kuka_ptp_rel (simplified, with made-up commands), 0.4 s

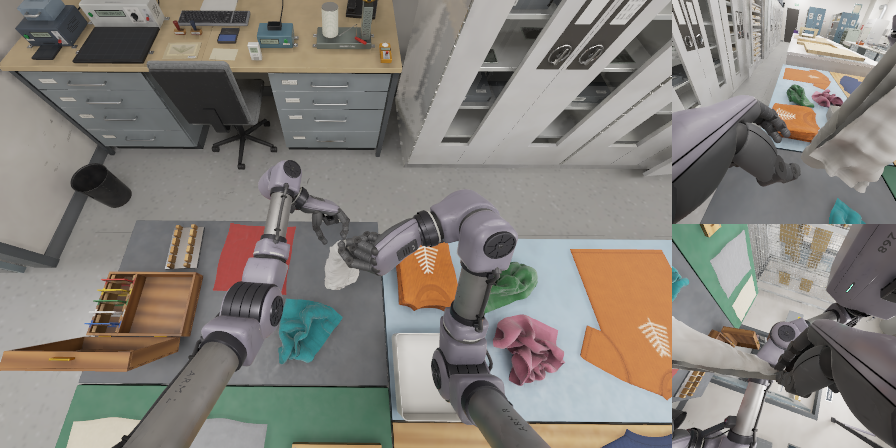R joints 14 4 130 94 -108 -112, 391 -29 1291, 40 84 -37, -89 44 5, 0, tips 14 43 122, 21 54 125, 5 52 124, -12 43 56, -28 40 51. L joints 40 -12 53 44 -104 -40, 497 -4 1071, -63 -22 -74, -33 94 0, 41, tips 15 -19 125, 23 -75 125, 5 -76 125, -11 -40 66, -27 -38 59. Torso joints 681. Base. Camera 220 -2 1772, 41 -1 -91, -3 -100 0

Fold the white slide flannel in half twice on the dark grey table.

; hold
